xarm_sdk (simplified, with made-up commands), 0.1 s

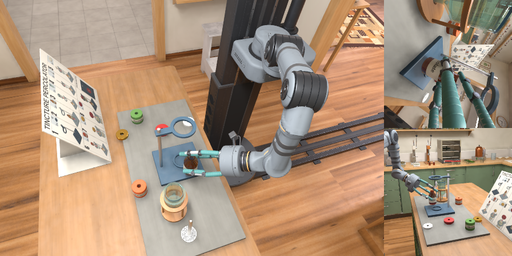R 349 -424 947, -52 -72 -45, 57 -69 45, 58. Camera 783 -602 1723, -57 24 -78, 32 95 6
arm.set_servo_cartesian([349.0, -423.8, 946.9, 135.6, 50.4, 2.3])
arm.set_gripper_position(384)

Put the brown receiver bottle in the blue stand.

arm.set_servo_cartesian([308.0, -435.7, 948.0, 135.5, 50.7, 1.9])
arm.set_gripper_position(352)
